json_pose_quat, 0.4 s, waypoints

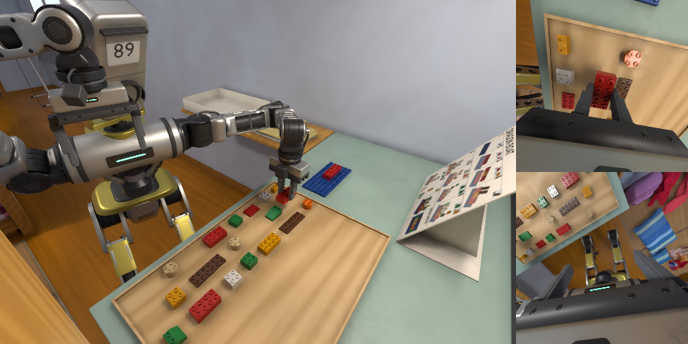R 271 -45 319, 0 0 -100, 0 -100 0, 110. L 336 371 75, 0 -1 -100, 97 24 0, 30. Base. Camera 793 -50 563, -69 47 -56, 56 83 1
{"right": {"position": [0.271, -0.045, 0.319], "rotation": [0.000, -1.000, 0.000, 0.000], "gripper": 0.110}, "left": {"position": [0.336, 0.371, 0.075], "rotation": [0.002, 0.617, 0.787, -0.001], "gripper": 0.030}, "base": [0.000, 0.000, 0.000]}

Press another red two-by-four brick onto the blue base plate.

{"left": {"position": [0.309, 0.527, 0.078], "rotation": [-0.002, 0.610, 0.792, -0.001], "gripper": 0.000}}
